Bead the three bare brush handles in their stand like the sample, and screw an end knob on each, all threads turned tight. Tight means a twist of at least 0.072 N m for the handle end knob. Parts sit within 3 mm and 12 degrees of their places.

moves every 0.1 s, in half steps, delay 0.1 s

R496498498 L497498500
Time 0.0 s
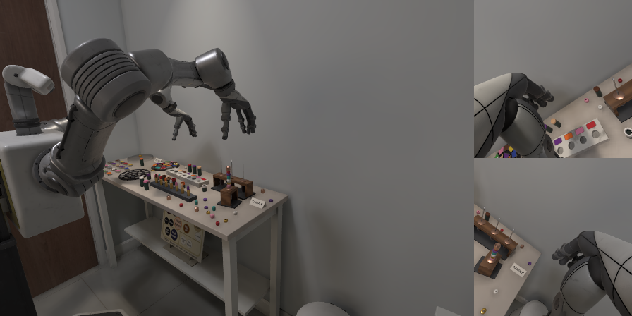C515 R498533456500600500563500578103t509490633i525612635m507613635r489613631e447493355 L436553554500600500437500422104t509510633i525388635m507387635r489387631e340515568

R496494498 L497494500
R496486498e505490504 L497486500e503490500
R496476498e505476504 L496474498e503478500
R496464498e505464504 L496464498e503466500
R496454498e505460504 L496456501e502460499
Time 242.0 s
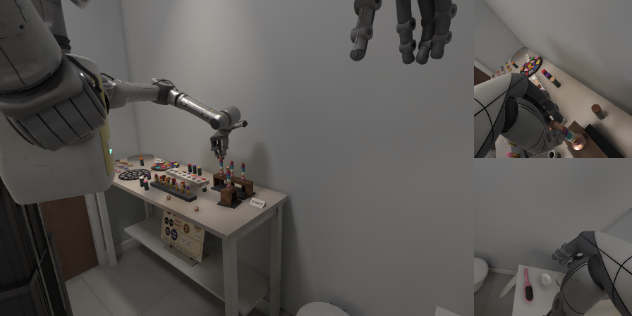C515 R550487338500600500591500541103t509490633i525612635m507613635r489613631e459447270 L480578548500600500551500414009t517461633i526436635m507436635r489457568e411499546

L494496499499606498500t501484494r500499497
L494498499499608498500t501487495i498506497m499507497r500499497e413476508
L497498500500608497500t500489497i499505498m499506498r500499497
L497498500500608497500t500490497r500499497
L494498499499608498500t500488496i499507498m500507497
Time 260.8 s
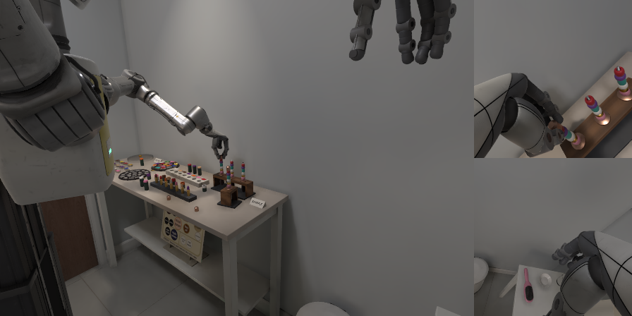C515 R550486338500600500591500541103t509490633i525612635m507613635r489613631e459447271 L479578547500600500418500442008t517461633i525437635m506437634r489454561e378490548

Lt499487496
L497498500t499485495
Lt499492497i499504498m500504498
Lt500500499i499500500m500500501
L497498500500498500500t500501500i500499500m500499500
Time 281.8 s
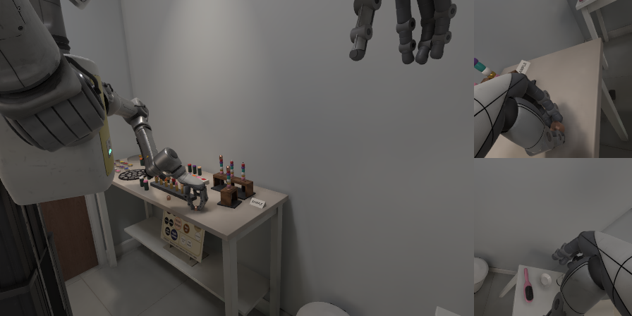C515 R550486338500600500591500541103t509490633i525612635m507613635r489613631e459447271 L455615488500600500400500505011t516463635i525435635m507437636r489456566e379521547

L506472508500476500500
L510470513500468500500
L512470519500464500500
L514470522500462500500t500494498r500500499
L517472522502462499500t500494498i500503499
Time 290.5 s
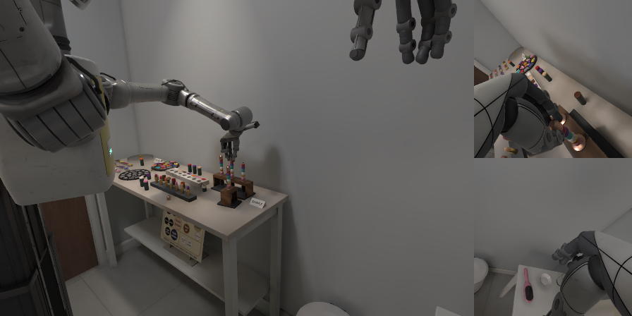C515 R550487338500600500591500541103t509490633i525612635m507613635r489613631e459447270 L493578536500600500553500415010t517461634i525435635m507436635r490457569e426500540

L494498499500606500500t501489496i499505498r500500497
L494498499499608498500t500489496r500500497
L496500501499608498500t500489497i499507498m500506498r500499497
L496498501500606497500t500488496r500499497e411476518
L496498501500608497500t500488496r500499497
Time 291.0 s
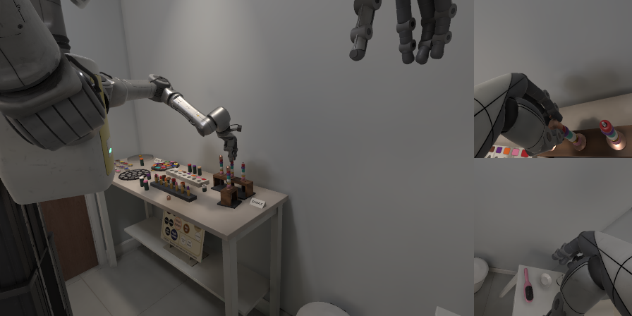C515 R550486338500600500591500541103t509490633i525612635m507613635r489613631e459447270 L493578536499600500464499407009t517460633i525435635m506436634r490456564e407496547

L496498501499608498500t500489496m500505498r500499498
L494498502499608498500t500491497i499505498m500504498
L496498501498584497500t500495499i500503499m500502499
L497496502498540497500t500499500i500500501m500500501r500501501
L500496500499486498500t500500499i500499500m500499500e503500500
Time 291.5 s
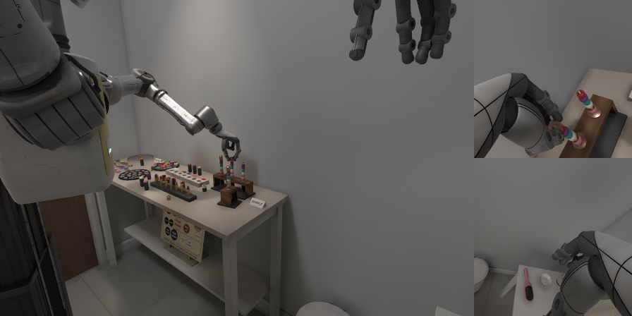C515 R550486338500600500591500541103t509490633i525612635m507613635r489613631e459447270 L492578537499600501404500472009t517461634i526435635m506436635r489455561e390489549

L500498500499436498500t500500499
L500500497499404498500t500500499i500499499m500499499e547526499
L500498497500394500500t500501500i500498500m500499500
L500496497501392502500t499504500i500495500m500495500
L500498497501392502500t499504500m500496500e596524484
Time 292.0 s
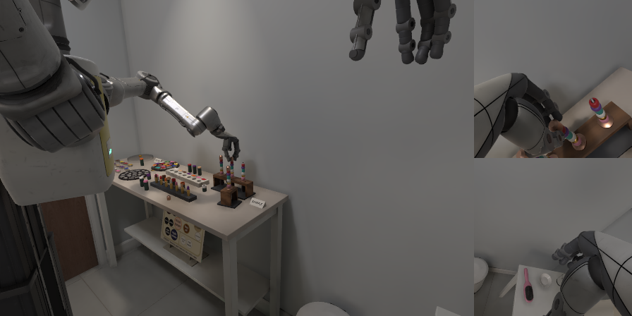C515 R550487338500600500591500541103t509490633i525612635m507613635r489613631e459447271 L492578537501600499433500426013t516463633i526433635m506435635r490456562e397493548

L500498497501392502500i500498500
L500498497501392502500t500501500i500501500e598518473
L499498498501392502500t500498501i500502501m500503501r500501509
L500496500501392504500i500504501m500504501
L499498498501416504500t500497500i500505500m500504500
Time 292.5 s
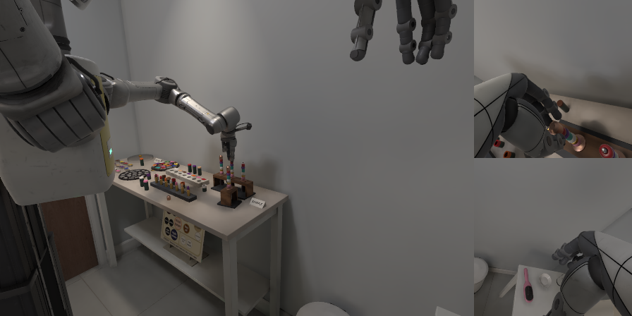C515 R550487338500600500591500541103t509490633i525612635m507613635r489613631e459447271 L493578537502600499525499403020t516467634i526430635m506431635r490456564e419499543

L498500497500460503500t500497499i500503499
Lt501487496i499507497m500506497r500499499
L496498501t500499500i500501500m500501500r500500501
L497498500500524500500t500494498i499503499m500504498r500500499
L497498500502564499500t501485495i499508498m500508497r500500497e468482517
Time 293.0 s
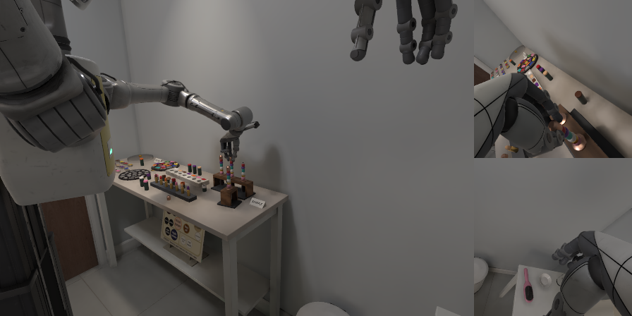C515 R550487338500600500591500541103t509490633i525612635m507613635r489613631e459447270 L493578536500600500558499419011t517462633i526436635m506435635r490456570e427502540

L496498501502594499500t502478491i498511496m500511495
L494498499500606500500t501480492r500500497
L494498499500608500500t501482493r500500497e415482527
L496498501499608498500t501484494i498509497r500500497
L497498500499608498500t501485495m499509497r500500497e411474518
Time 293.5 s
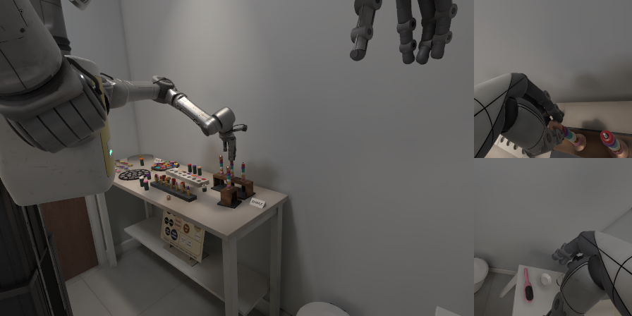C515 R550486338500600500591500541103t509490633i525612635m507613635r489613631e459447270 L492578536499600500483500401008t517460633i525437635m507436634r490456566e411497546

L496498501499608498500t500486496i499507498m499508497r500499497
L496496501499608498500t500488496m500507497r500499497
L496498501498608497500t500489497i499505499m500505498
L497496502498584497500t500492497i499504499m500504498r500499498e464476500
L498496504499542496500t499494498i499503499m500503499
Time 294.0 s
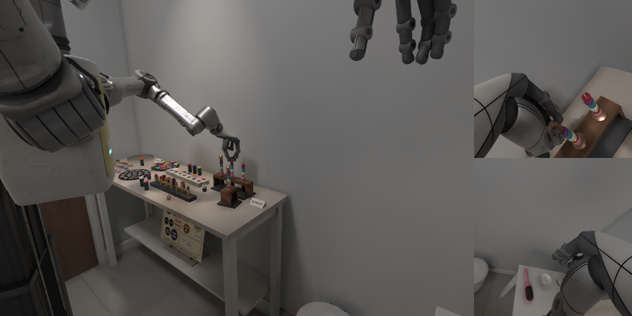C515 R550487338500600500591500541103t509490633i525612635m507613635r489613631e459447270 L492578536499600501408499460008t517461633i526437635m507437635r490455562e391491549

Lt499496499i500502499m500502499r499498499
L497498500t499496499i500501499
Lt499496499r500500501
Lt499495499
Lt499494498i499503499m500503498
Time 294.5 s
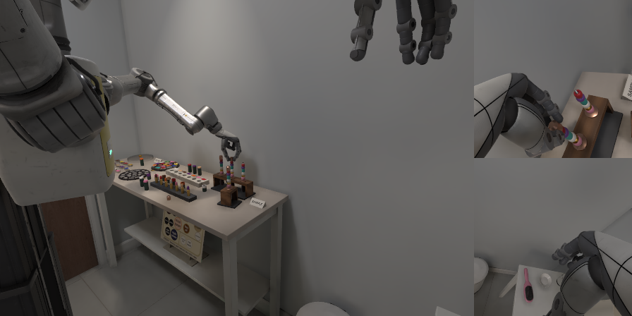C515 R550487338500600500591500541103t509490633i525612635m507613635r489613631e459447270 L492578537501600500403501477010t516462634i526436635m506436635r489454561e389489548

L498498497t499494498r500499500
Lt499496499i499502500m500503499
Lt499495498i499503499
Lt499493498i499504499m500504499
Lt499494498r500500499
Lt499495499i500502500m500503499
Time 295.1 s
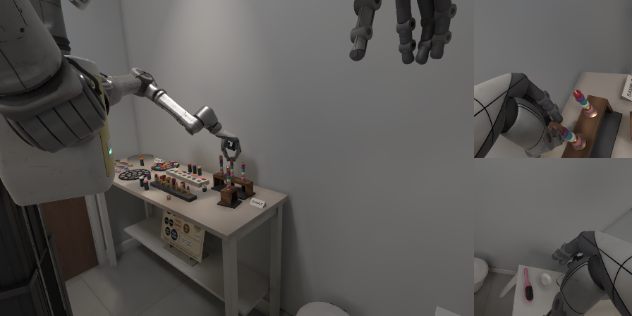C515 R550487338500600500591500541103t509490633i525612635m507613635r489613631e459447271 L492578536501600500403501477009t517462634i525437635m506436635r489453561e388489548

Lt500498500i500501500m500501500r500501500
L497498500498492501500t500501500i500499500m500499500r500500501
L499498498498454501500
L499498498500416500500i500499500m500499500e540520500
L500498497500398500500t500501500i500499500m500499500
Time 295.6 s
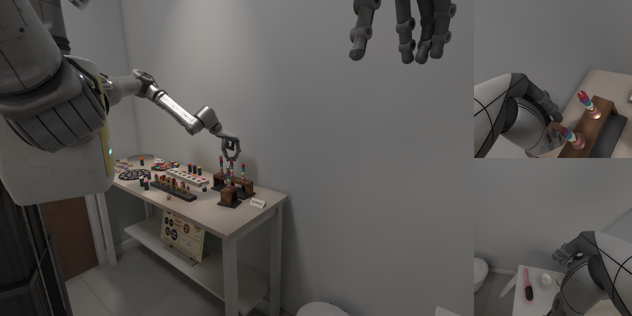C515 R550486338500600500591500541103t509490633i525612635m507613635r489613631e459447270 L492578537500600499410500456013t516464634i526435635m506435635r489453561e389490549

L500498497501392502500t500503500i500497500m500497500
L500500497501392502500t499504500i500496500m500496500
L500498497501392502500t500503500m500497500e598524480
L500498497501392502500m500498500r500502503
L500496497502392503500t500499500i500502500m500502500r500503510e598520473
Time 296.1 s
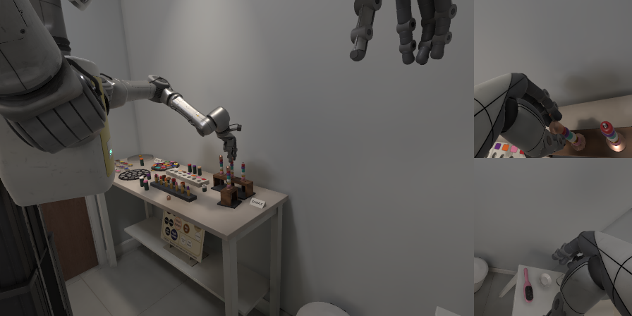C515 R550487338500600500591500541103t509490633i525612635m507613635r489613631e459448271 L492578536501600498486499401021t516468634i526431635m506431635r489453561e408497546

L500496497502392503500t501496500i500505500m500505500
L499498498502400503500
L499500498500438503500t500499500i500501500m500501500
Lt500492498i499504499m500504498r500500499
Lt502482494i498509497m500509496r500500497
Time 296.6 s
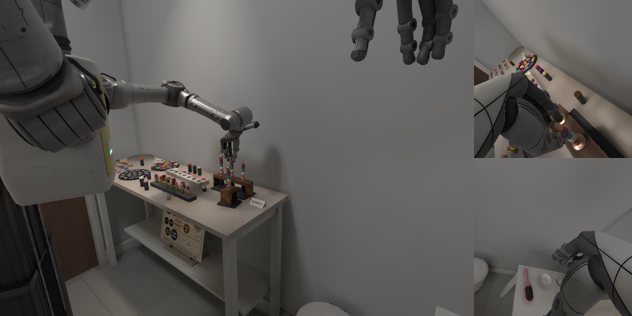C515 R550487338500600500591500541103t509490633i525612635m507613635r489613631e459447270 L493578536501600499558499419014t516465634i526435635m506435635r489456571e426502540

L496498501500508500500t502475490i498513495m500512494
L497498500500544500500t502478492i498511496r500500497e482488509
L497498500502582499500t501480493m499510496r500500497
L494496499502602499500t501482494i498510497r500500497e434476525
L493498500500606500500t501484494i499509497m499508497r500500497
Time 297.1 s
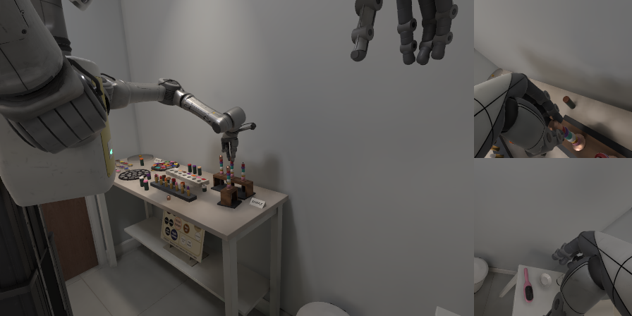C515 R550487338500600500591500541103t509490633i525612635m507613635r489613631e459448270 L493578536500600500522500402008t517461633i525436635m506437634r489456567e422500542

L494498499499608498500t500487495i499508497m500506497r500499497
L496498501499608498500t500490497i499505498m500505498r500499497e406480522
L496498501499608498500t500493498i499504499m501504499r500499497
L496498501499608498500t499493498e419476509
L496498501499608498500t499493498r500499498
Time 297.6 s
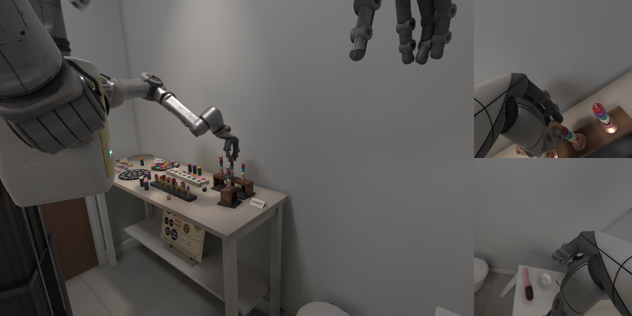C515 R550487338500600500591500541103t509490633i525612635m507613635r489613631e459448271 L492578536499600500431499427009t517462633i526437635m507437635r489455562e400494548

L496498501498602497500t500495499i499503499m500503499r500499499
L496496501498564497500t500498499i500501499m500501499r500500501
L497496502498516497500t500499500i500499500m500499500
L498498501499458498500t500500499e511508502
L499498498500416500500t500501500i500499500m500499500
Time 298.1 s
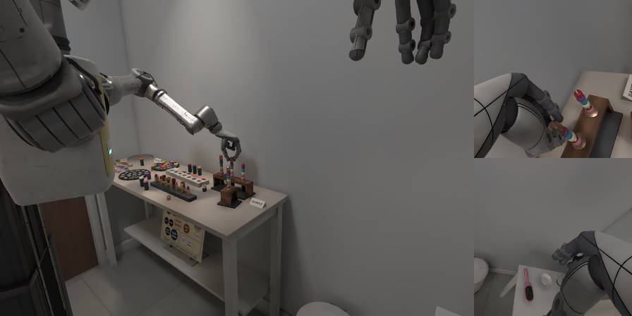C515 R550487338500600500591500541103t509490633i525612635m507613635r489613631e459447270 L492578537500600500404500471011t516463634i526436635m507435635r489455562e389489548

L499498496500398500500i500499500m500499500
L500500497500392500500t500502500i500497500m500497500e578530493
L500498497501390502500t499504500i500495500m500496500
L500498497501392502500t500503500i500497500e599520482
Re503498500 L500498497501392502500i500498500m500498500r500501501
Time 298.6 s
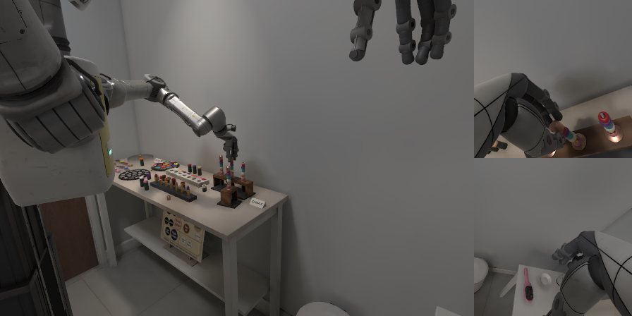C515 R550487338500600500591500541103t509490633i525612635m507613635r489613631e459448271 L492578536501600498467499406019t516467634i526431635m507432635r489455562e403496547

L499498498502392503500t500499500i499501500m500502500r500502509e597522472
L499500498502392503500t501496501i499504500m500505500
L502494499502400503500t500497501
L499498498500438503500t500499500i500502500m500501500
L498498497500478503500t501492497i500504499m500505498
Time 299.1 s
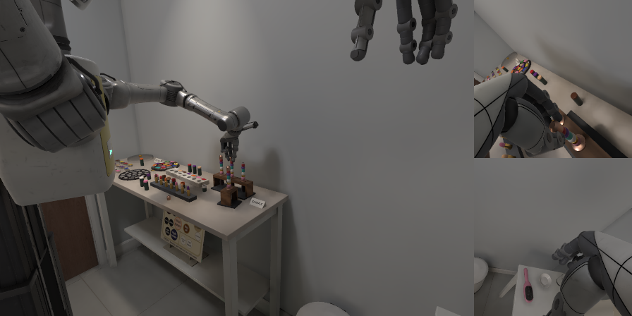C515 R550487338500600500591500541103t509490633i525612635m507613635r489613631e459447271 L493578536501600500555499417014t516465635i525434635m507435636r489457571e425502541

L496498501501496502500t501486495i499507498m499508497r500500497
L497498500500506500500t501484495i499508498m499509497
L497498500500544500500t501484495i499508498m499509497r500500497e482488509
L497498500500584500500t501484495i498509497m500507497r500500497
L494498499502602499500t501485495m500506497r500500497
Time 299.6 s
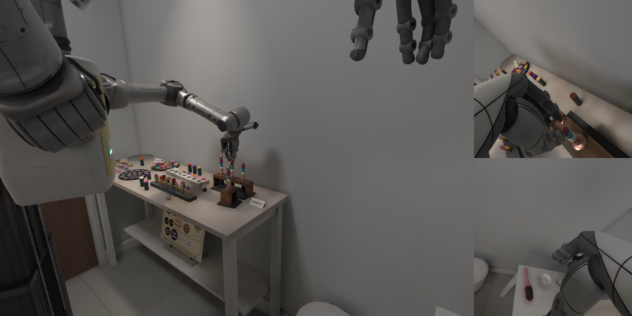C515 R550487338500600500591500541103t509490633i525612635m507613635r489613631e459447270 L493578536500600500540500408008t517461633i526435635m506439635r489457568e425501541

L493498500500608497500t500488496i498507497m500504498r500500497e421476525
L493498500499608498500t500491497i499506498m500502499r500499497
L496498501499608498500t500493498i499505498r500499497
L496500501499608498500t499494498m501502499r500499497
L496498501499608498500t499494498r500499498e419472509
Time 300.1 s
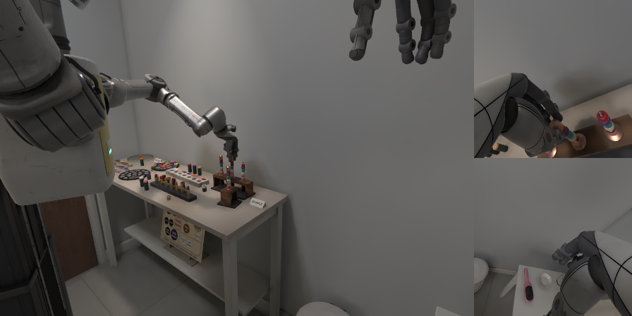C515 R550486338500600500591500541103t509490633i525612635m507613635r489613631e459447270 L492578536499600500447500415009t517462634i525435635m506438635r489456563e404496547

L496498501499608498500t499494498m500502499
L496496501500600497500t499492498i499506499r500498499
L496496501499564496500t500490497i499506498
L498496501498524497500t500490497i499507498m500503499
Lt499491497
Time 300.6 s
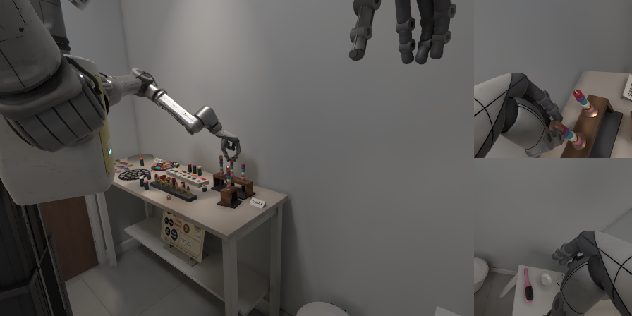C515 R550486338500600500591500541103t509490633i525612635m507613635r489613631e459447270 L492578536500600500403500477009t517462634i525435635m506438635r489454560e389489549

Lt499492498m500502499
Lt499494499i499505499
Lt500498500i500502500m500501500
L497498500500492500500t500500499i500499500m500499500
L497500500500456500500
L499500498500416500500t500501500i500499500m500499500e540522500
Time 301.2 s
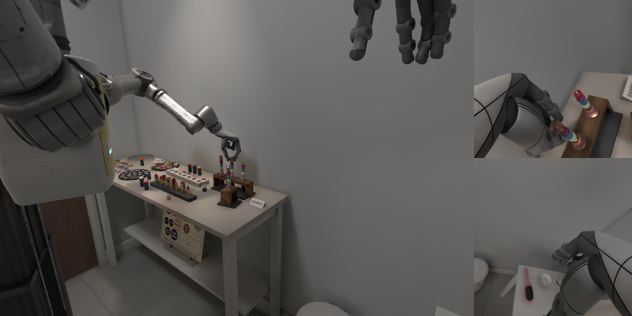C515 R550486338500600500591500541103t509490633i525612635m507613635r489613631e459447271 L492578537500600500403500475011t516463634i526435636m506438635r489453560e389489549

L499498496500396500500t500501500i500499500m500499500
L502496496501394502500t499503500i500497500m500497500
L500500497501394502500t499504500i500496500m500496500
L500500497501392502500i500497500e600526479
Re506502501 L499500498501392502500i500499500m500496500r500501503
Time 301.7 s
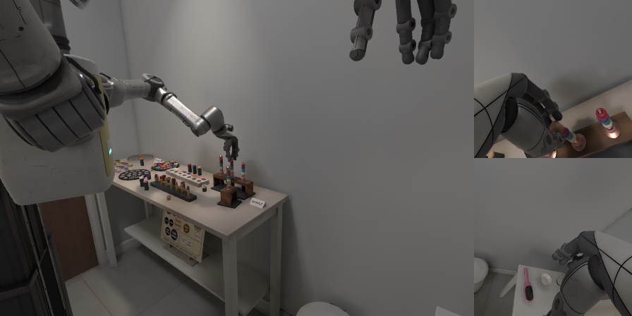C515 R550487338500600500591500541103t509490633i525612635m507613635r489613631e459447271 L492578536501600499457499410018t516466634i526431636m506434635r489453560e403496547

L499496498502392503500t500499501i500503500m501501501r500503511
L500496497502392503500t501496501i500506500m501504501
L499500498501400504500t501495500m500504500
L499498498500438503500t501491498i499505499m500504498r500500501
Lt500498500i500501500m500501500r500500501
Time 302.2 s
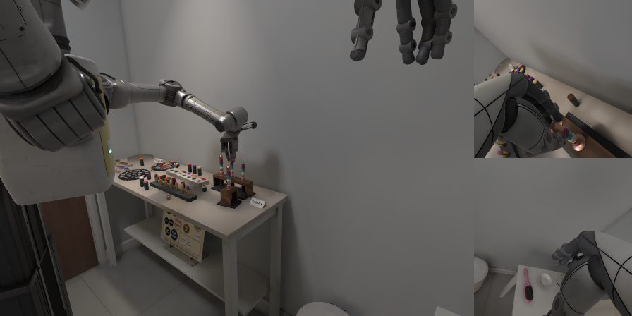C515 R550487338500600500591500541103t509490633i525612635m507613635r489613631e459447270 L493578536501600500550499414014t516465635i526435636m507435636r489456571e425502541

Lt500499500
L496498501501508502500
L497500500500544500500i500501500e482490509
L498500501500582500500m500501499
L496498501500602500500i499502499
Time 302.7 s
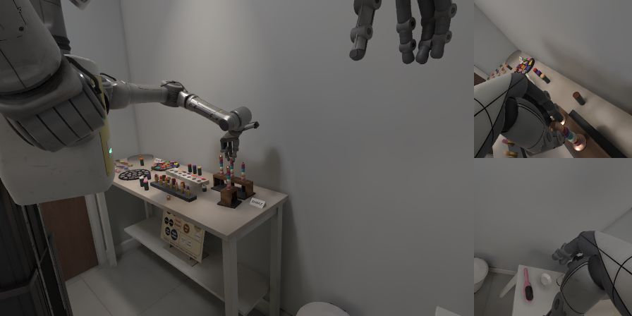C515 R550487338500600500591500541103t509490633i525612635m507613635r489613631e459447270 L493578536500600500547500412012t516464635i526435636m507436636r489456572e425502541

L494498499499608498500e418478528
Re506498501 L494498499500608497500t500498499
L494498499500608497500
L496498501499608498500
L496500501499608498500
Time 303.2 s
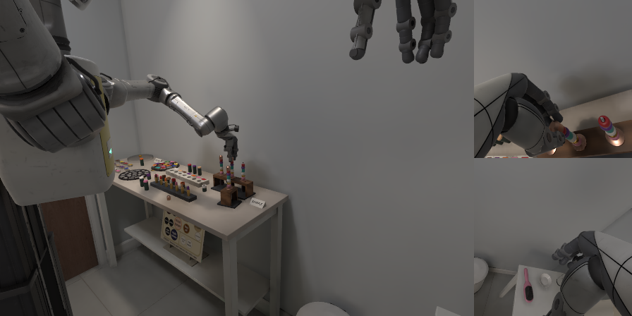C515 R550486338500600500591500541103t509490633i525612635m507613635r489613631e459447270 L493578536500600500455500410012t516464634i525436635m507436635r489456572e404496547

L496498501499608498500t501497500e431470505
L494496502498600497500t500499500i500499500m499498500
L497496502498564497500t499504500i500494500m499493500
L498496501498516497500t499505500i500493500m499492500
L499498498499460498500t499505500m500495500
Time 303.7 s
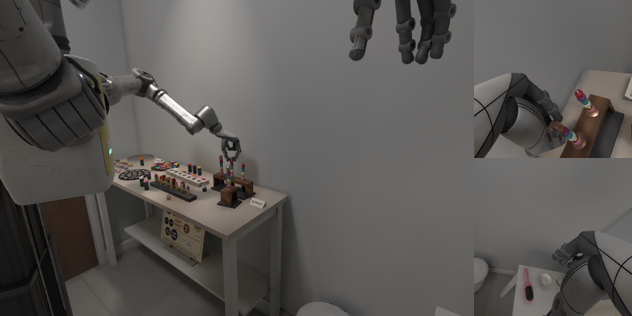C515 R550486338500600500591500541103t509490633i525612635m507613635r489613631e459447270 L492578537500600500403500475015t516464634i525434635m506434635r489456572e389489549

L498498497500416500500i500498500m501499500e537528499
L499498498500396500500
L502498499500392500500i500501500e582524492
L500500497501392502500
L500498497503392500500
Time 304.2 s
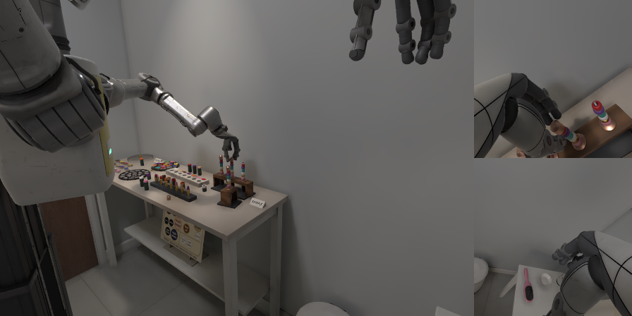C515 R550486338500600500591500541103t509490633i525612635m507613635r489613631e459447270 L492578537500600498441499420024t515469634i525429635m507429635r489456572e399495548

L500498497501392502500e599526478
L500496497502392503500t500498500i500501500m500501500
L499496498501392504500t501495500i500505500m500505500e591520468
L499498498500400503500t501495500
L499498498501438502500t501496500i500505500m500505500
